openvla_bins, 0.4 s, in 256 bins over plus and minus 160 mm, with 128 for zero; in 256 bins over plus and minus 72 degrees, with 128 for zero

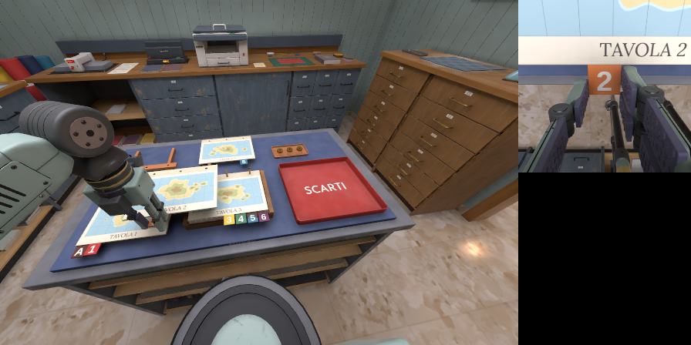R -254 115 410, 2 71 70, 99 -12 10, 29. Base. Camera 1350, 0 -71 -71

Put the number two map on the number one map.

58 139 118 129 129 129 44 128 128 128
